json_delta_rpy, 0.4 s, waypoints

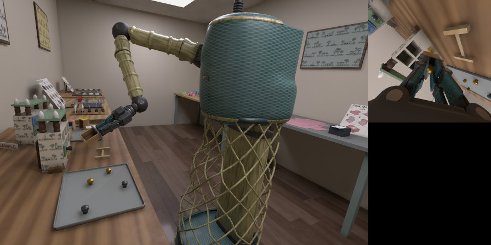R 661 -147 116, 85 27 -46, -47 78 -41, 14. Base. Camera 719 800 394, -45 -86 -25, -89 45 6

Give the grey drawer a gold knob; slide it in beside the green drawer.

{"arm": {"position": {"x": 0.8, "y": 25.1, "z": -21.0}, "rotation": {"roll": 17.7, "pitch": -9.2, "yaw": -16.3}, "grip": 0.00}, "base": {"forward": -0.1, "left": 0.0, "turn_left": 0.0}}
